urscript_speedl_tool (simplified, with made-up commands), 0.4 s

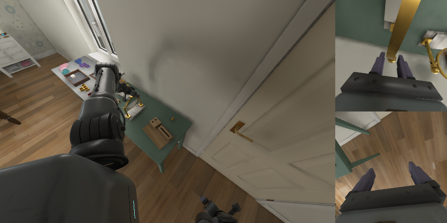R 217 759 -65, 2 98 19, 62 13 -77, 94. L -296 769 754, 29 85 44, -83 0 56, 36. Base. Head 74 54. Camera 961, 0 81 59, 100 0 0

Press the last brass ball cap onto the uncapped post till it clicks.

right: speedl(in_tool([0.000, 0.000, 0.000, 0.00, 0.00, 0.00]), a=5)
right: rq_move(0)
left: speedl(in_tool([-0.033, -0.162, -0.031, 0.02, 0.11, 1.15]), a=5)
left: rq_move(142)
set_base([0.000, 0.000, 0.000])
set_head([0.00, 0.00])
